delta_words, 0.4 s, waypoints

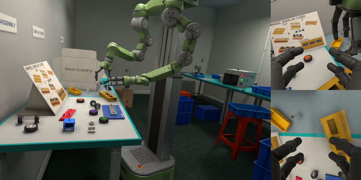R -237 231 1251, -27 96 -9, 94 29 19, 56, tips 19 -36 147, 18 35 147, -18 36 147, -18 -35 147. L -159 221 1163, -98 14 -11, -8 26 96, 51, tips 18 34 147, 18 -33 147, -18 -33 147, -18 33 146. Base. Camera 1159, 2 22 98, 100 -9 0

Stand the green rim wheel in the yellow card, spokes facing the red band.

R right 0 tipaway 0 open 1t500500500i500500500m500500500r500500500 L left 72 down 13 near 44 tipnear 30 cw 14 tipright 17 open 1t500500500i500499500m500499500r500501500 B500500500
